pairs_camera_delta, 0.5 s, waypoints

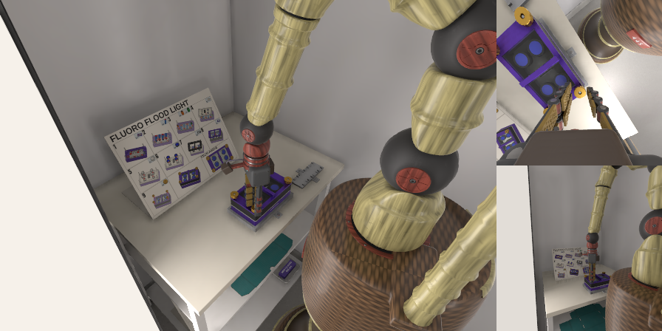R 22 119 894, 0 76 65, 28 63 -73, 33. Base. Camera 775, 0 -75 -66

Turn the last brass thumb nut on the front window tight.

position x=+1 y=+0 z=+0 rotation rx=+0.1 ry=-41.3 rz=-35.6 | base forward=+0 left=+0 turn_left=+0.0
